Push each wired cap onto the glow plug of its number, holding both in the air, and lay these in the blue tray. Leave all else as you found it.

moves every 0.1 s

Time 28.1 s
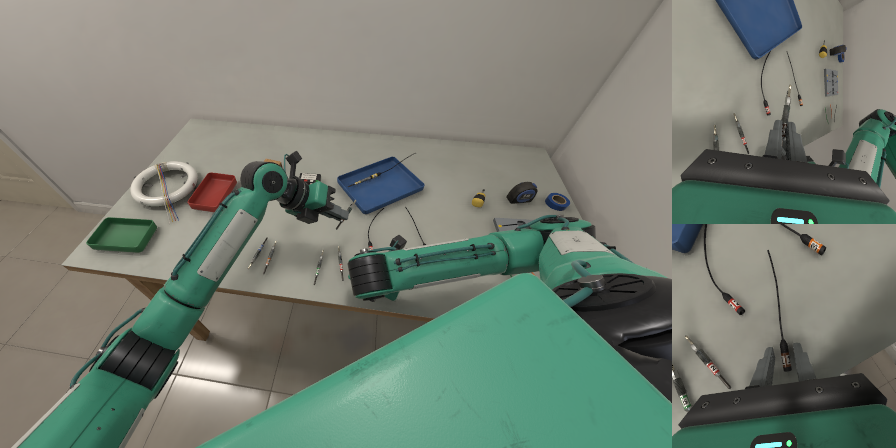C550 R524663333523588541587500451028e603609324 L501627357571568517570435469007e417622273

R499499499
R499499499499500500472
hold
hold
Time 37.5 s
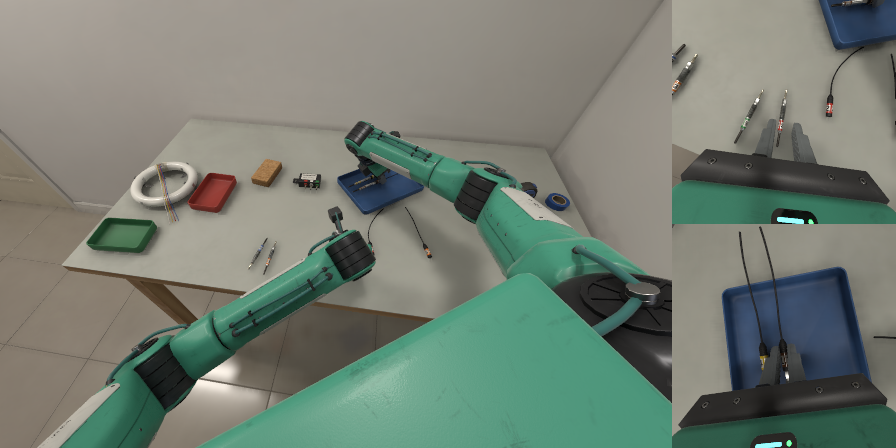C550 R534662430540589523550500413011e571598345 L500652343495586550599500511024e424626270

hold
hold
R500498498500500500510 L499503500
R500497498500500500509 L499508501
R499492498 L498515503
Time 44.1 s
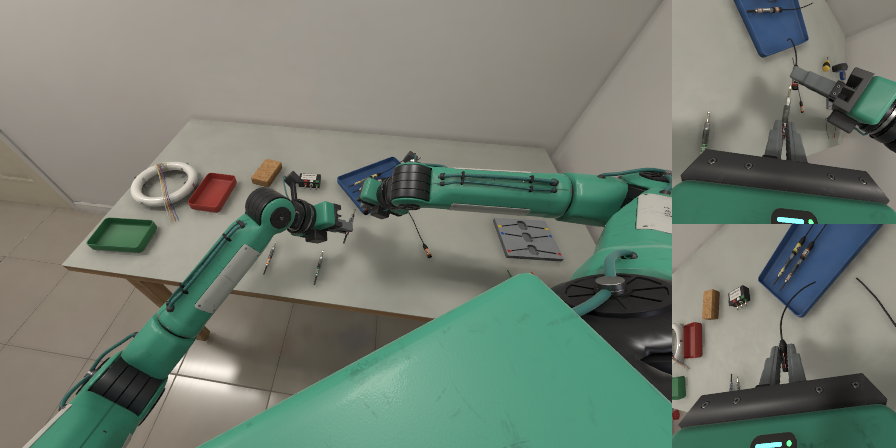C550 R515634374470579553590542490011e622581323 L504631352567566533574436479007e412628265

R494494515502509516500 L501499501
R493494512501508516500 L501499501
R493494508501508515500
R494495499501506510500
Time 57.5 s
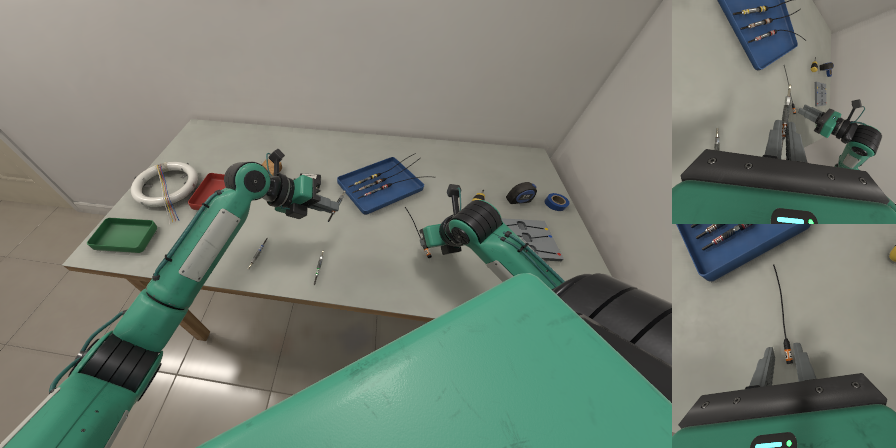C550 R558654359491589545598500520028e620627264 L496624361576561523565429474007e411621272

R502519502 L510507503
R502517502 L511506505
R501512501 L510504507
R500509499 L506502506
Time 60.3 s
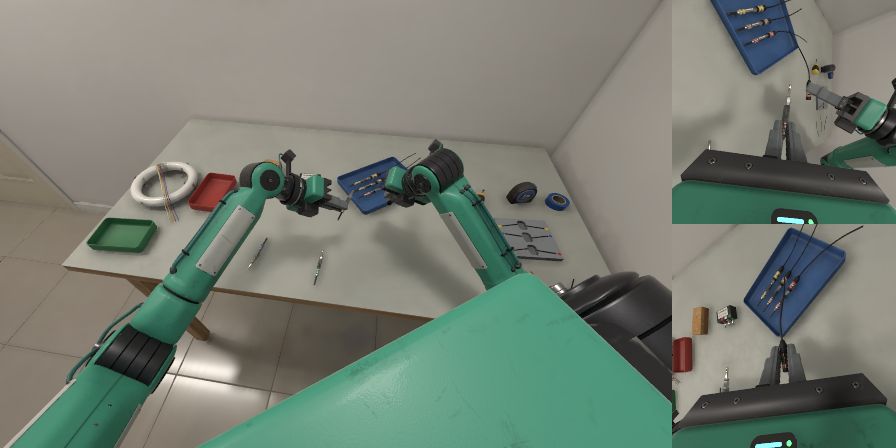C550 R529631382476581554592537485011e596637292 L501627365576561523565429474007e416620274

R462490527502513514500e454514518
R463491524502513514500e455512514
R465492519502512513500e459510510
R472493509502509510500e468508505
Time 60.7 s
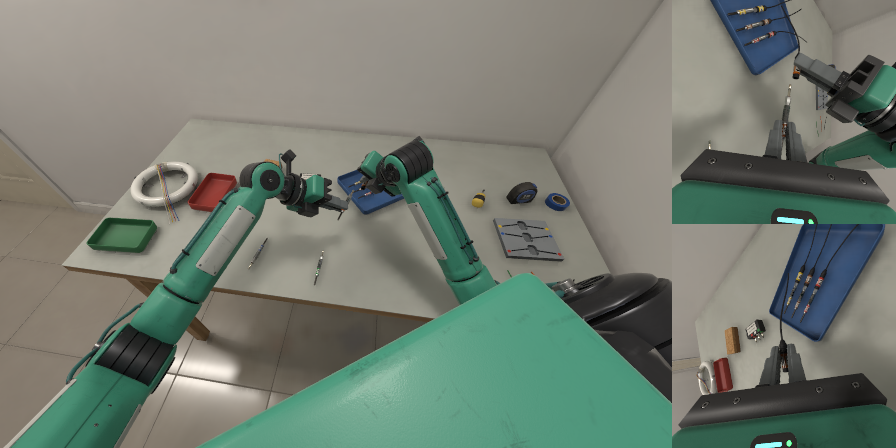C550 R514628391471574561579554471011e577642298 L502627365576561523565429474007e416620274

R483496496501505505500
R492498490 L500498498
R497498493
hold
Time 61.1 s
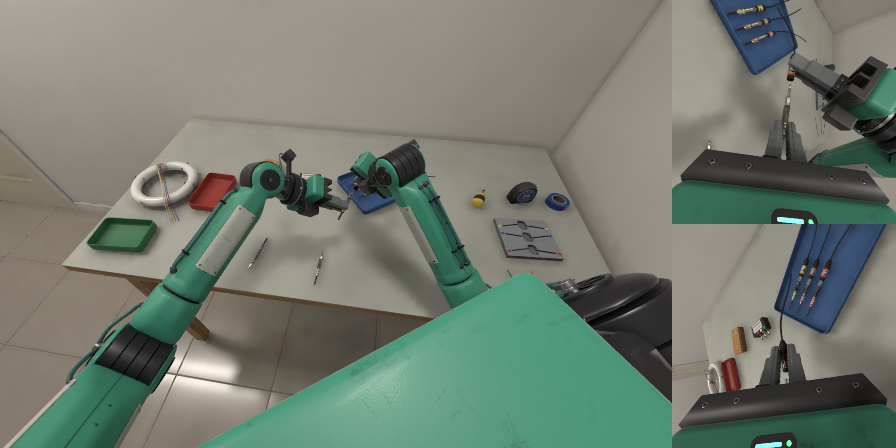C550 R511627389471573562576557469011e573644298 L502627365576561523565429474007e416620274

hold
hold
hold
hold
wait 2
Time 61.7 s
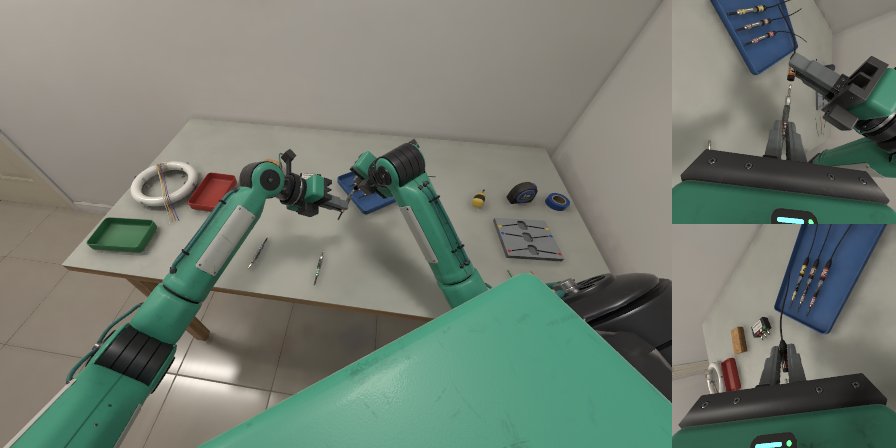C550 R511627389471573562576557469011e573644298 L502627365576561523565429474007e416620274

R498498497501500500500
R496496496
R496496494
R497497493
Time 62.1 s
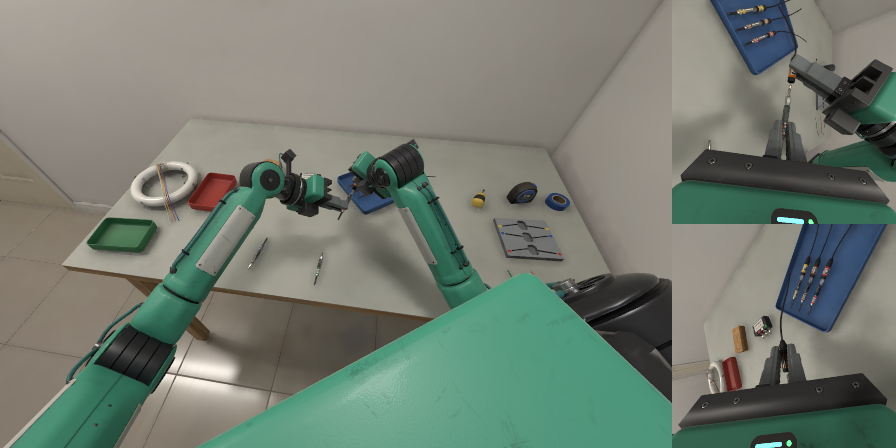C550 R510626388471573562576557469011e573644297 L502627365576561523565429474007e416620274

R497499492
R496499491
R496499490
R496499490
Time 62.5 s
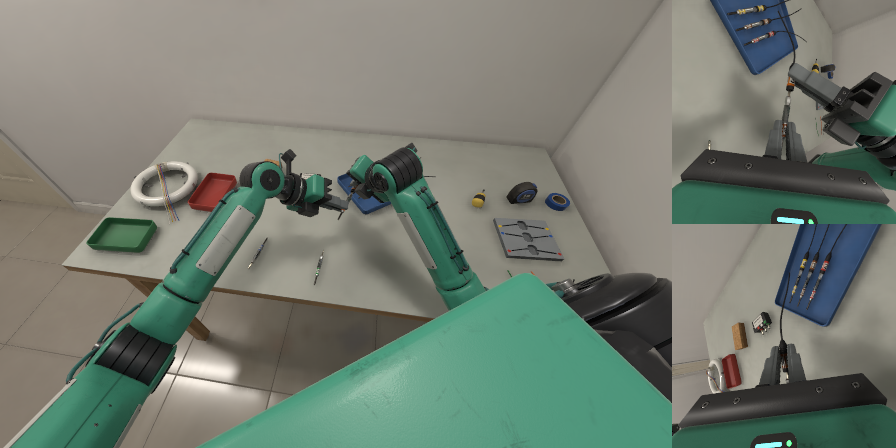C550 R509626385471573562576557469011e572645296 L502627365576561523565429474007e416620274

R496499490
R495499490500499500500
R495499490 L500499500501500499500
R495498489e495502496
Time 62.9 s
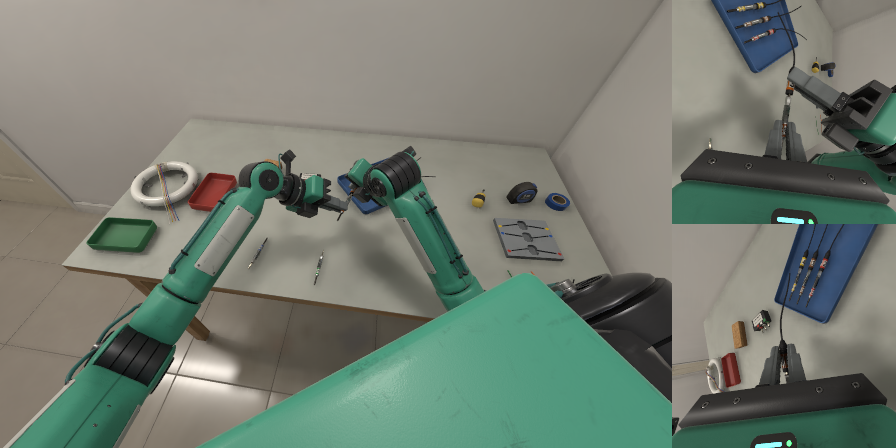C550 R508627383472572563577557470011e573645295 L501627364576561522565428474007e416620274

R495498488
R495498490 L501498502
R495499491
R496499493
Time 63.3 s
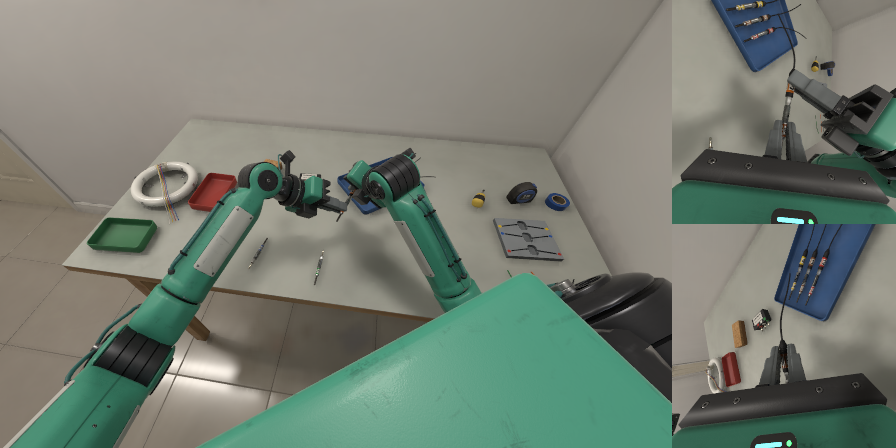C550 R507626381472572564576557470011e572646293 L501627364576561521565428474007e416620274

R497499496
R499499499
R500499501
R501499502
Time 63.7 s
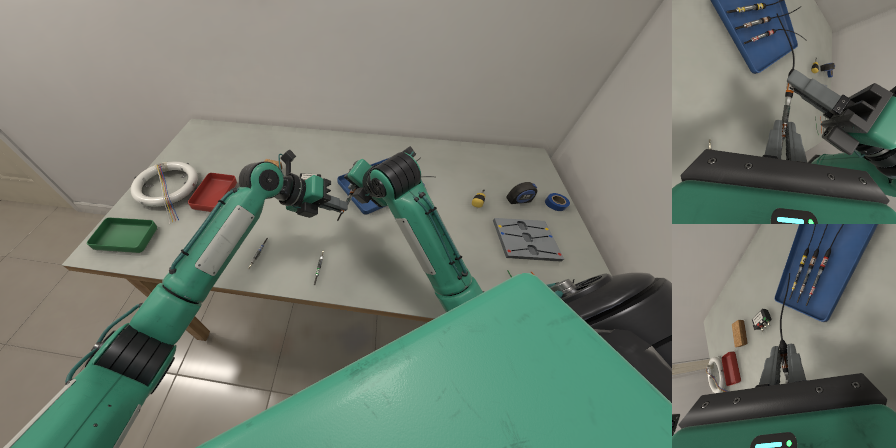C550 R507627382471572563577557470011e572646294 L501627365576561522565428474007e416620274

hold
hold
hold
L499499499500500500517
hold
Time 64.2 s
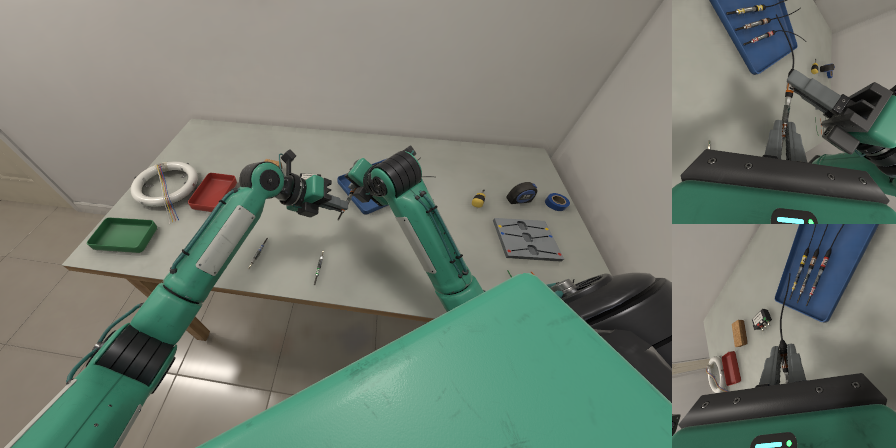C550 R508627383470572562577557470011e572645295 L502627365576561523565428474007e416620274

hold
hold
L500498498
L498497498
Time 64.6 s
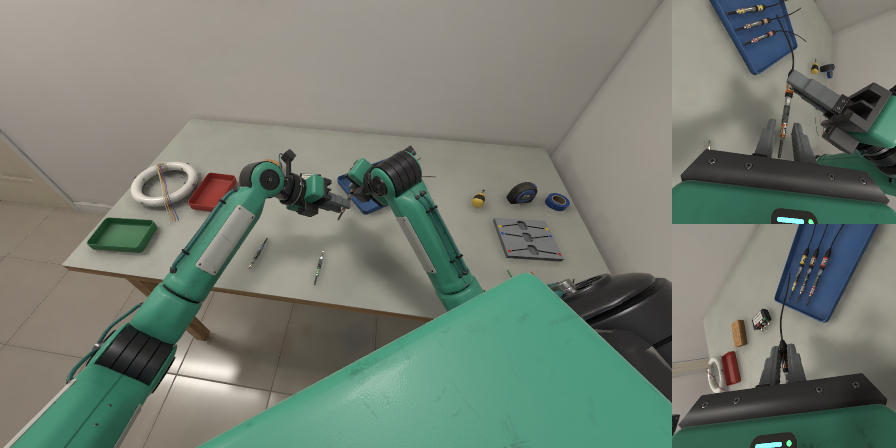C550 R508627383470573562577557470011e572645295 L502627365576561523565428474024e416620274

R500499500500501500500 L496496497
R504500504499503498500 L491493496
R508501510497505496500 L488490495
R515502518494509494500 L483486494
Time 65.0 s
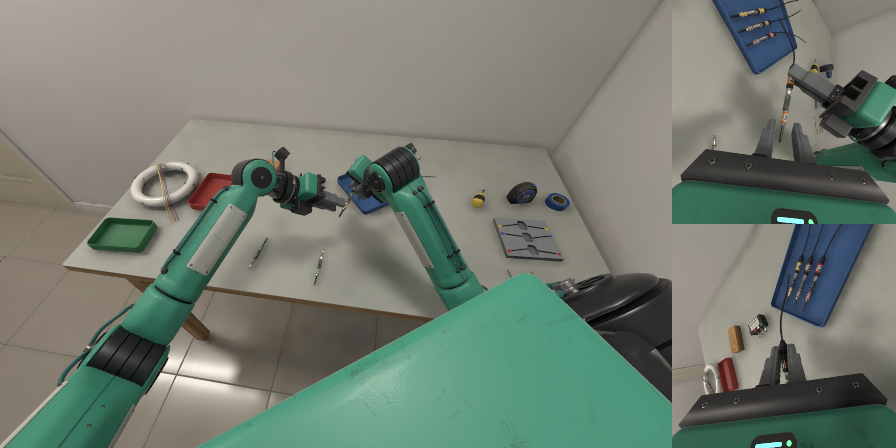C550 R510627386476575561577553464011e572644297 L498624364576561523565428474024e414620274

R521503524492512492500e489490527 L481483493
R524503527491514490500e487487530 L478482492
R524502528491515490500e488485531 L479482492
R524502528492515490500e490483531 L481484493501500500500
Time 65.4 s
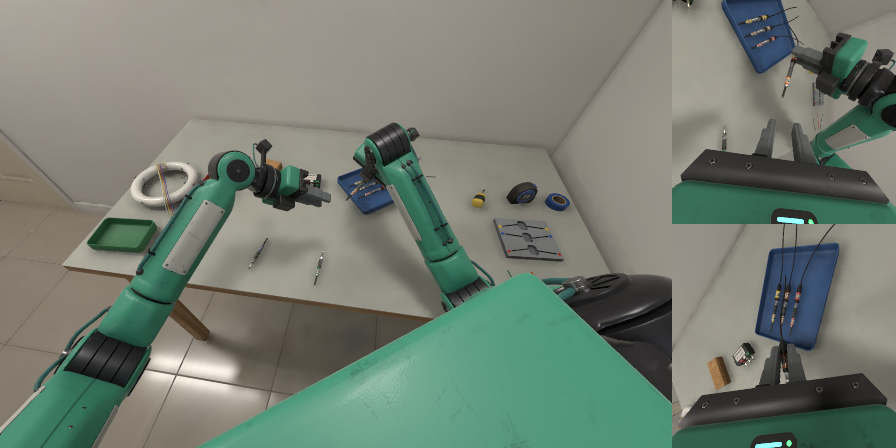C550 R520629398499584554574537443011e567639308 L489617361576561523565428474024e407619272

R524502527492514490500e491482530 L486487494
R525502527491514490500e491481530 L490491496
R524502527491514490500e490479530 L494494497
R523502526492514491500e489478528
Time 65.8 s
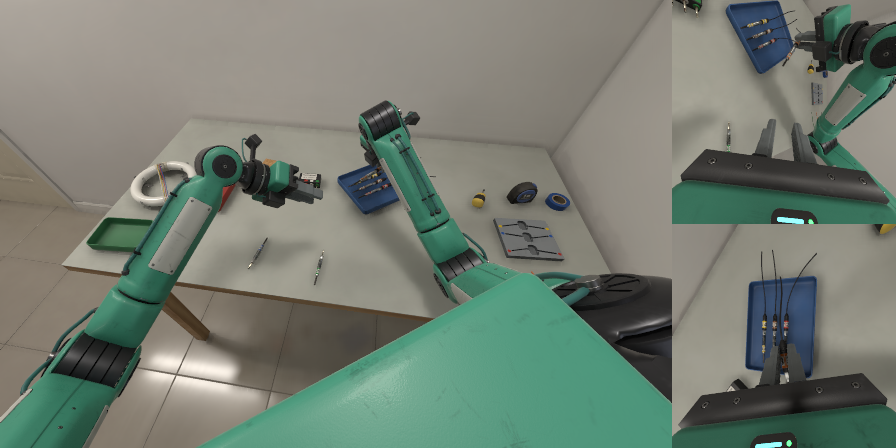C550 R530631410521589540564518426011e564631320 L486614360576561523565429474024e404618271

R523503526492514491500
R523511522492513491500
R522521518493512491500
R516531509495508494500
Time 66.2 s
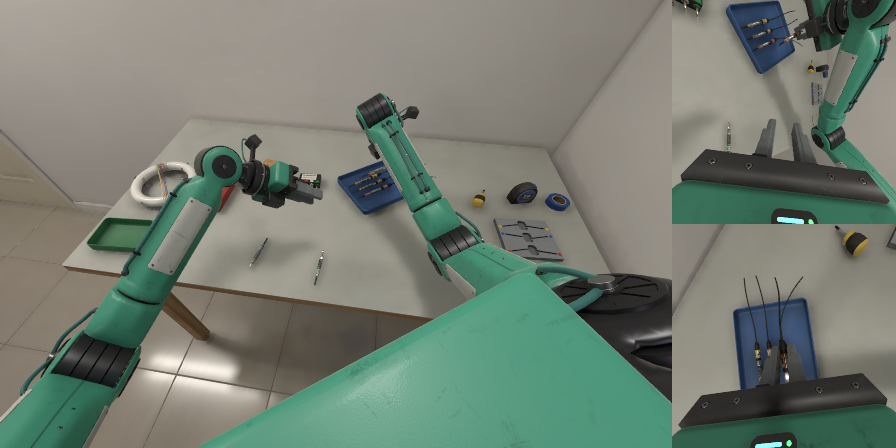C550 R539638419539589525551502414011e561624329 L486614360576561523565429474024e404618271

R511538500498504497500
R506541493
R504539491
R503533492
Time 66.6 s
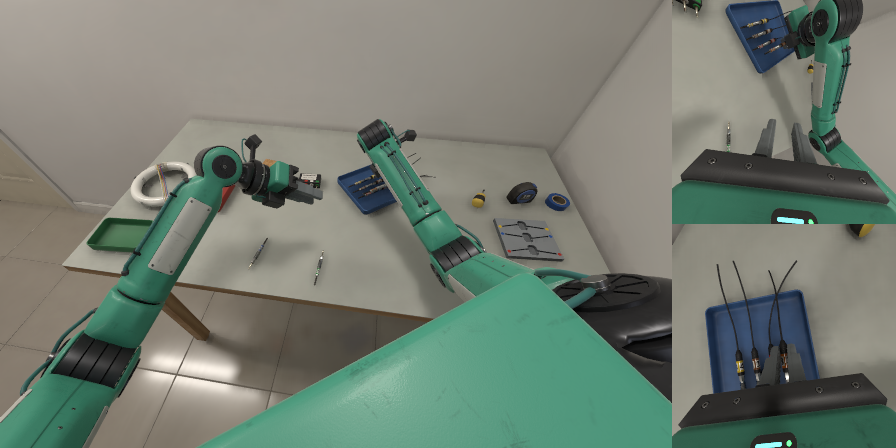C550 R542655417540588523549500413011e562628325 L486614360576561523565429474024e404618271

R502525495
R500516497
R499511498
R499505498
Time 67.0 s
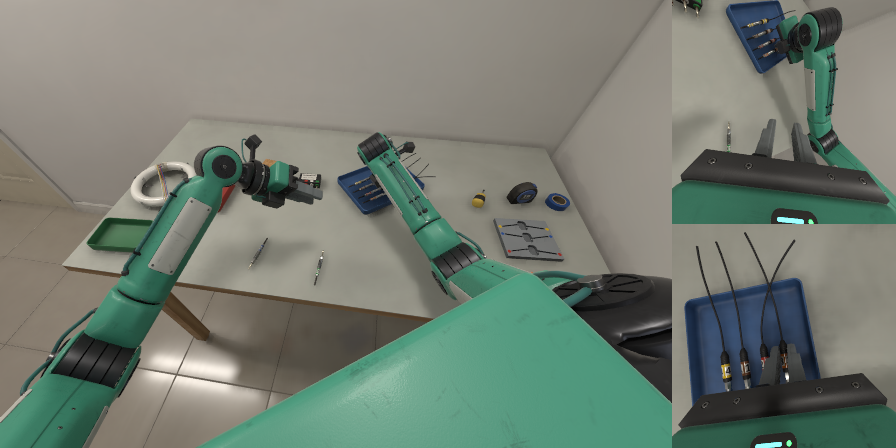C550 R543662417540589523549500413011e563630322 L486614360576561523565429474024e404618271

hold
hold
R500498499
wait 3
R500497499
hold
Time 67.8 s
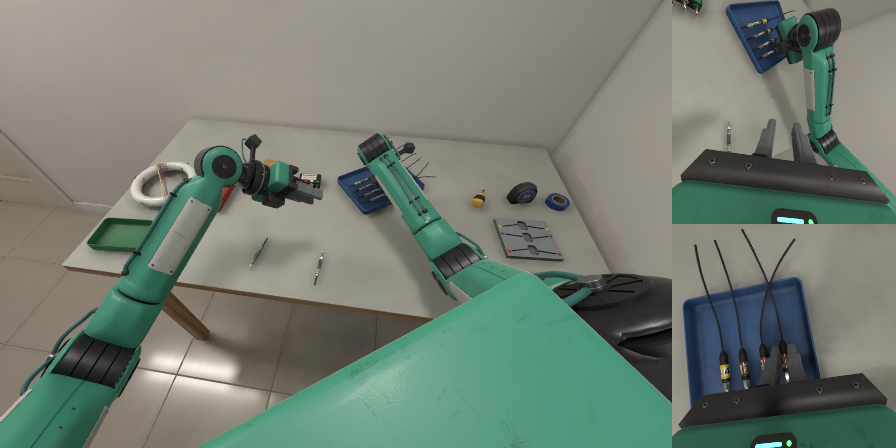C550 R543662417540589523549500413011e563630322 L486614360576561523565429474024e404618271

R500498499500501500500
hold
hold
hold
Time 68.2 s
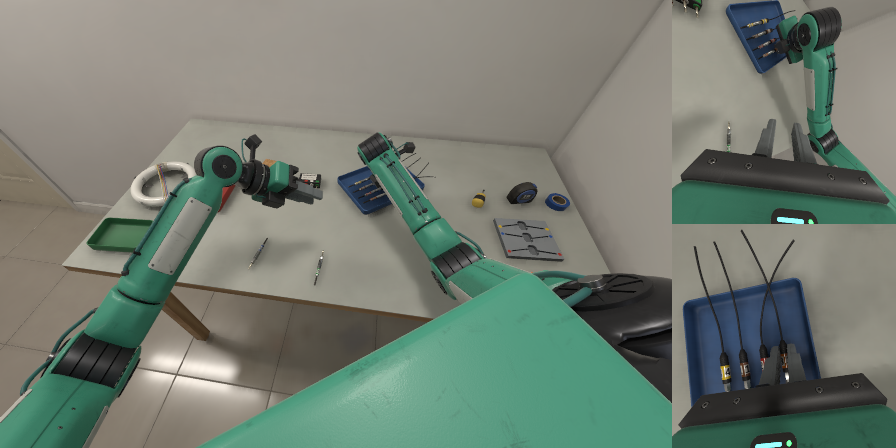C550 R543662417540589523548500413011e563630322 L486614360576561523565429474024e404618271

R499498499500500500510
R499498499500500500509
hold
R500499498
R500496498
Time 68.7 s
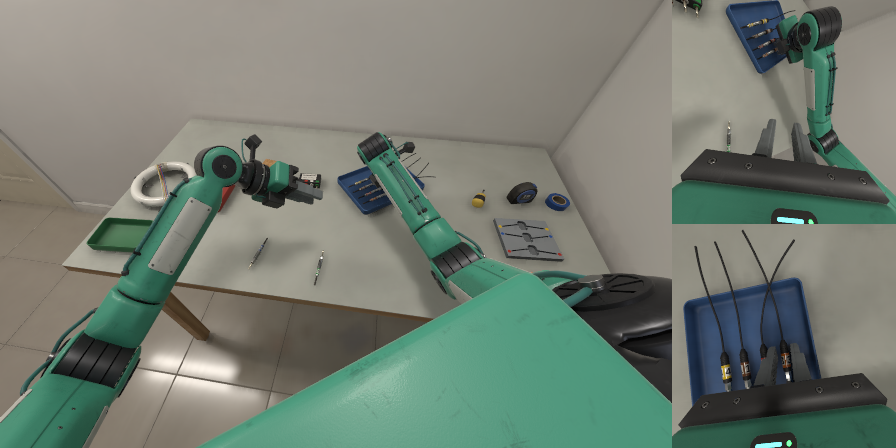C550 R543662417540589523548500413020e562630322 L486614360576561523565429474024e404618271

R499489498
R498477498e496497504
R498465496
R499456489500500500530
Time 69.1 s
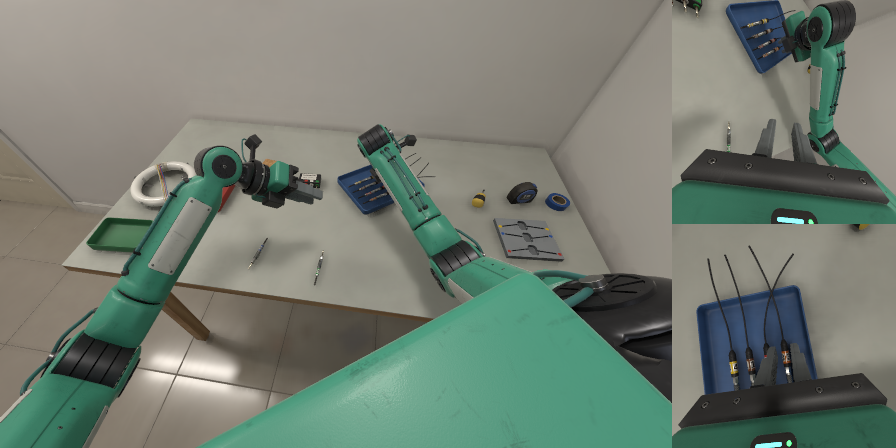C550 R542654416540589523548500413020e562629323 L486614360576561523565429474024e404618271

R500453479
R499458478501499500500e483509493
R501474481e443521481
R502490483e443519480
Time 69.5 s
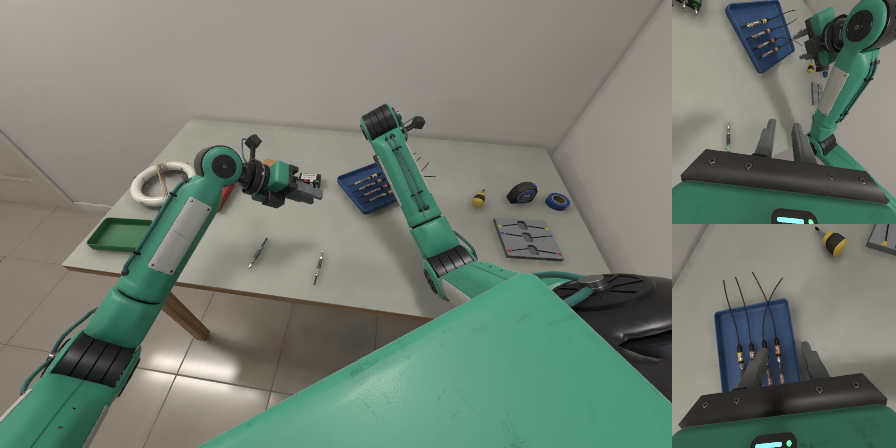C550 R542637409539589525549502413050e554632320 L485614360576561523565429474024e403618271

R502495484498501499500e467510486
R503492487e480504492
R502492488e477504492
R501491487e475504491 L500499498
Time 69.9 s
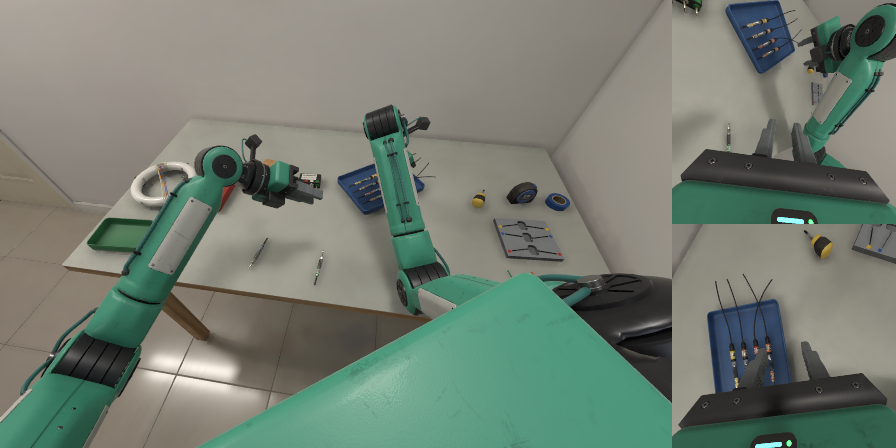C550 R543635404540589523549501413050e542636315 L486614360576561523565429474024e404618271

R500490486e476503492
R500490487e479501493
R501494491e486500495
R501497496
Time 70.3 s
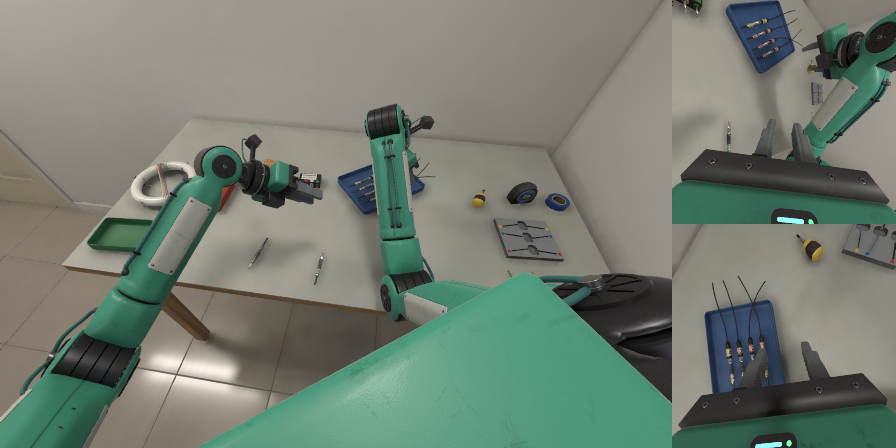C550 R544632399540589523549500413050e535637312 L486614360576560523565429474024e404618271

hold
hold
hold
hold
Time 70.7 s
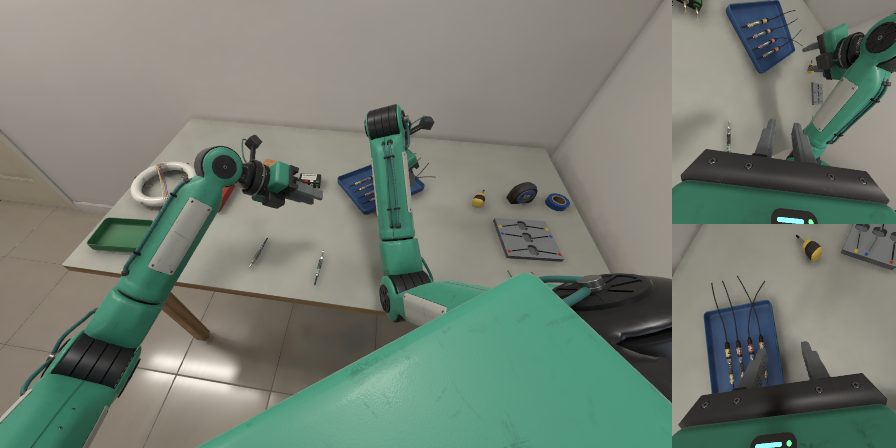C550 R544632399540589523549500413050e534637312 L486614360576561523565429474024e404618271

hold
hold
hold
hold
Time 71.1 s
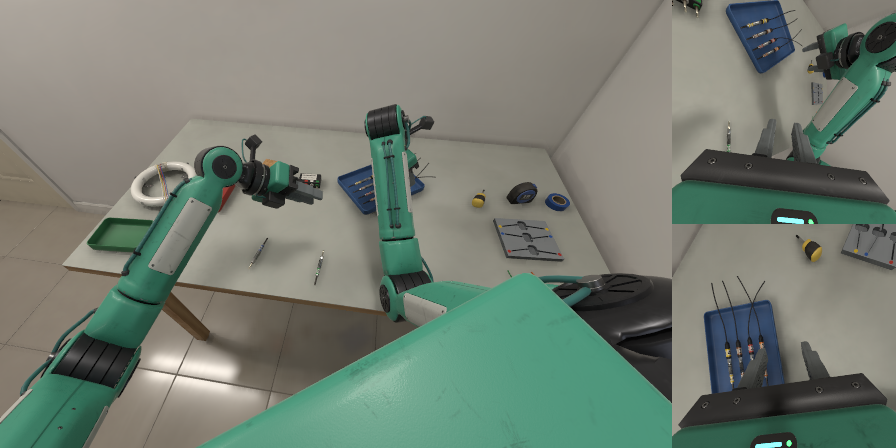C550 R544632399540589523549500413050e534637312 L486614360576561523565429474024e404618271

hold
hold
hold
hold
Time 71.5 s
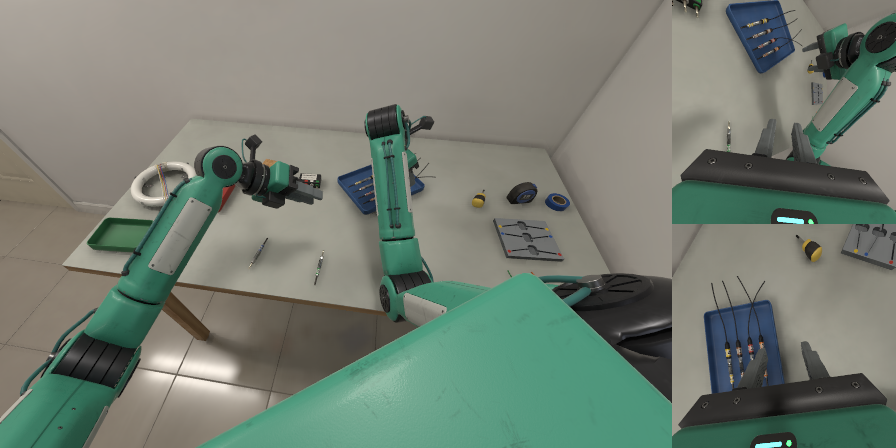C550 R544632399540589523549500413050e534637312 L486614360576561523565429474024e404618271

done
